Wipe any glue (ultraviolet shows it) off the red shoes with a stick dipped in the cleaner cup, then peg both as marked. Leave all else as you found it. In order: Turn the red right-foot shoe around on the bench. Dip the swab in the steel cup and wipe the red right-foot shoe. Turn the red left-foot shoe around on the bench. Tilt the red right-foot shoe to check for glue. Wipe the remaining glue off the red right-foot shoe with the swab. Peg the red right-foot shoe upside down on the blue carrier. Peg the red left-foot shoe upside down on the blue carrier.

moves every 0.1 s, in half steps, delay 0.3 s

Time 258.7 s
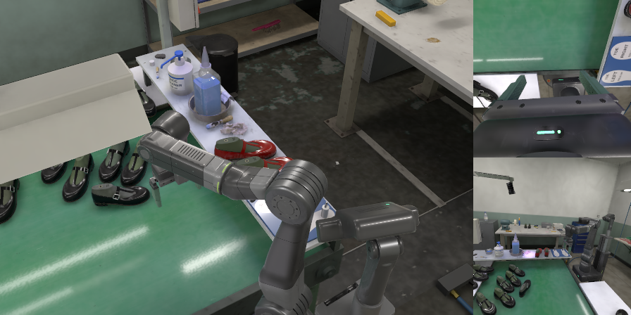C543 R460759479500600500584500554110e530691420

hold
R500496500
R500488500e500488500
R500476500e500474500
R502464500e500462500
R502454500e500458500
R500448500e502458500
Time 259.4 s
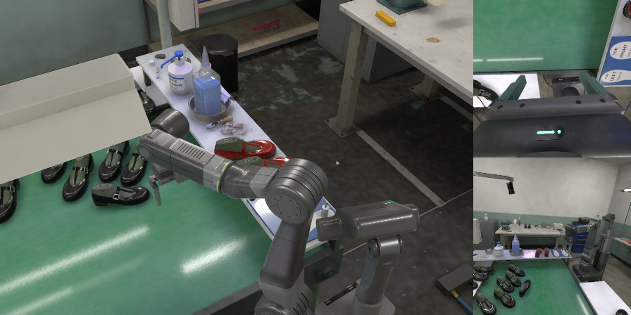C543 R460756479500600500584500554110e530688420

R500452498e500460500
R500458498e500460500
R502460500e500460500
R502458500e500460500
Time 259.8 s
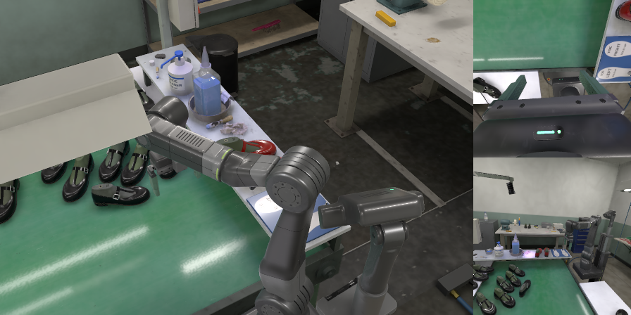C543 R460746479500600500584500554110e530679420

R502460500e500460500
R500460500e500460500
R500460500e500460500
R500462500e500460500
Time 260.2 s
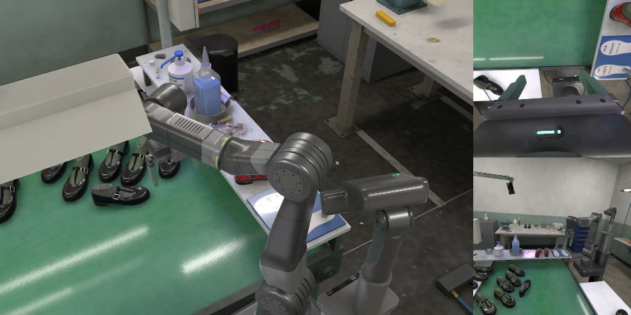C543 R460737479500600500584500554110e530670420

R500460500e500460500
R502460500e500460500
R502460500e500460500
R500462500e500460500
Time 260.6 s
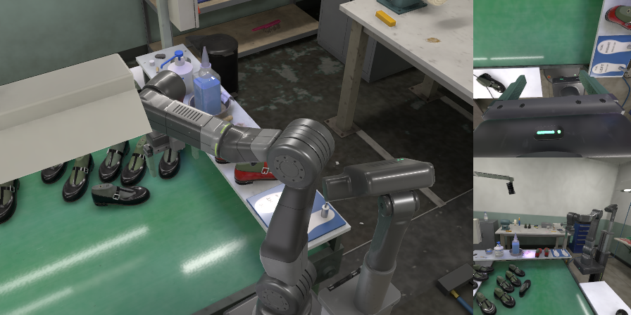C543 R460728479500600500584500554110e530662420

R500460500e500460500
R500464498e500460500
R502474498e500462500
R502488500e500476500
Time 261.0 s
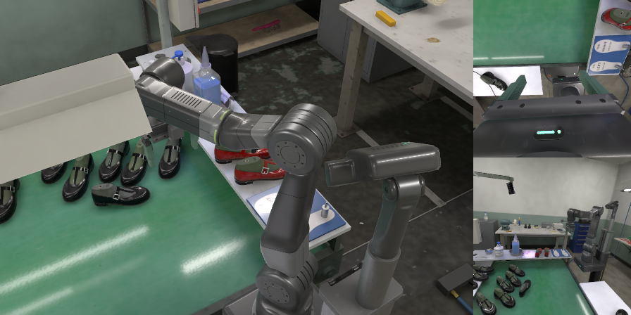C543 R460720479500600500584500554110e530653420

hold
hold
hold
hold
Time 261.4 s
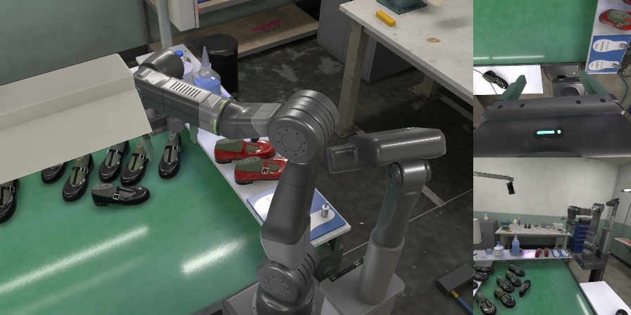C543 R460716479500600500584500554110e530648420

hold
B499499502
B497497507
B493494513
B490491519
B487488525
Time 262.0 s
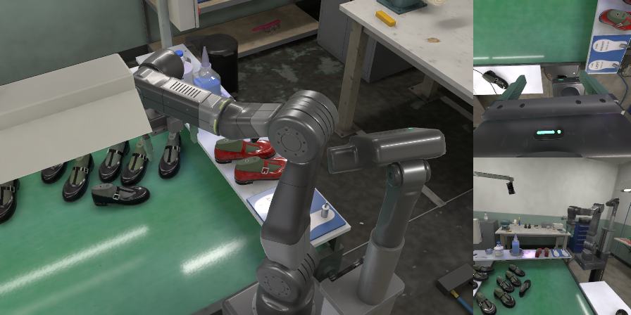C543 R460716479500600500584500555110e531648420

B484486531
B481483537
B479480542
B476477547
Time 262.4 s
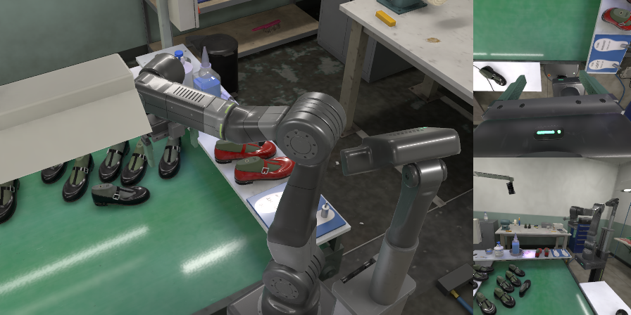C543 R461716472500600500580500560110e537648417

B474475553
B472473558
B470471562
B468469566
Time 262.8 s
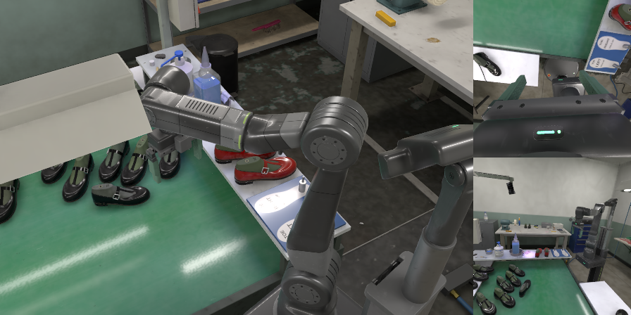C543 R466716459500600500571500570110e549648414

B466467570
B464465573
B463463576
B462461579
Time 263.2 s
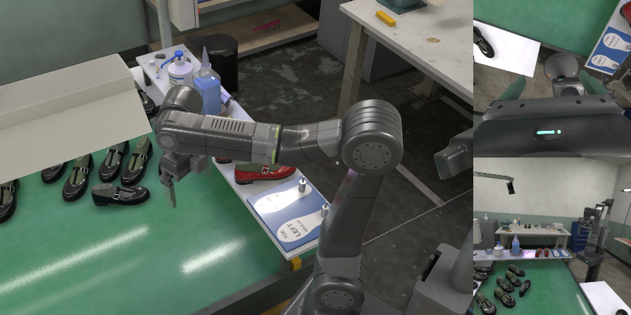C543 R476716440500600500557500582110e566648413

B461460581
B460460583
B459459584
B459459585
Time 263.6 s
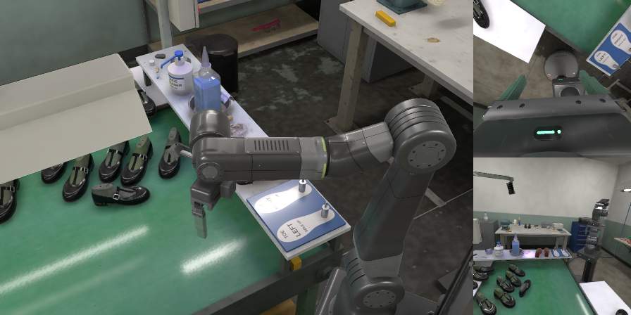C543 R493716421500600500536500593110e587648416

B459458586
B459458586
B459459585
B459459584
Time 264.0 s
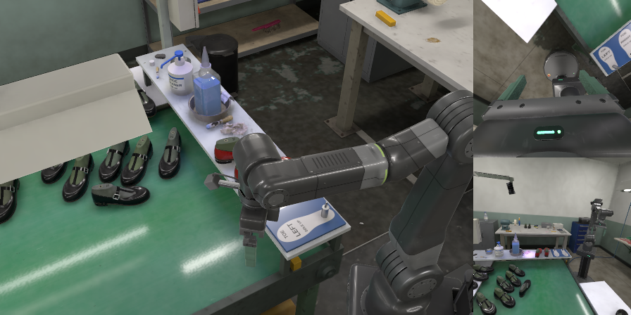C543 R516716406500600500511500599110e609648424

B460460583
B461461582
B462462579
B463463576
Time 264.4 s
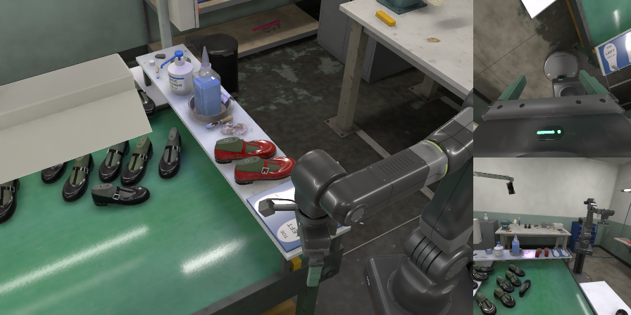C543 R542716396500600500486500599110e627648438

B464464573
B466466570
B468469566
B470471562
